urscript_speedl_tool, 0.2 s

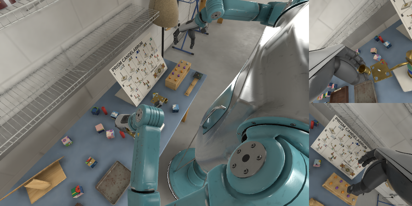R 140 514 719, 0 100 0, -86 0 52, 72, tips 15 3 124, 24 90 125, 6 90 125. L -121 596 269, 0 100 0, 94 0 -33, 19, tips 15 -30 124, 23 -65 125, 7 -62 125. Base. Camera 875, -2 83 56, 100 3 0

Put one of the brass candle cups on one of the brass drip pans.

speedl(in_tool([0.000, 0.000, 0.000, 0.00, 0.00, 0.00]), a=5) # right
rq_move(63) # right
set_thumb([0.000, 0.000, 0.000]) # right
set_index([0.000, 0.000, 0.000]) # right
set_middle([0.000, 0.000, 0.000]) # right
speedl(in_tool([0.023, 0.001, 0.006, 0.00, 0.00, 0.00]), a=5) # left
rq_move(243) # left
set_thumb([0.000, 0.000, 0.000]) # left
set_index([0.000, 0.000, 0.000]) # left
set_middle([0.000, 0.000, 0.000]) # left
set_base([0.000, 0.000, 0.00])
